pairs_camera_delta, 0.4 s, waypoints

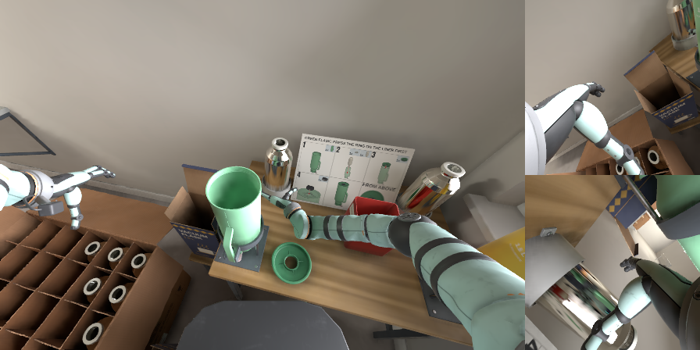R 61 43 755, 9 -74 67, -100 -6 6, 81, tips 13 -31 89, 18 110 89, 3 111 91. L -392 62 453, 0 66 75, 0 75 -66, 81, tips 13 31 89, 18 -110 90, 3 -111 91. Base. Head 0 45. Camera 736, 0 -66 -75

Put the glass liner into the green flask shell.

R: position x=+10 y=-43 z=+40 rotation rx=-0.1 ry=+0.0 rz=+0.0 thumb thumb_x=+1 thumb_y=+0 thumb_z=+0 middle middle_x=+0 middle_y=+0 middle_z=+0 | L: position x=+0 y=+0 z=+1 rotation rx=-0.1 ry=+0.0 rz=+0.0 thumb thumb_x=+0 thumb_y=+0 thumb_z=+0 index index_x=+0 index_y=+0 index_z=+0 middle middle_x=+0 middle_y=+0 middle_z=+0 | base forward=+0 left=+0 turn_left=+0.0
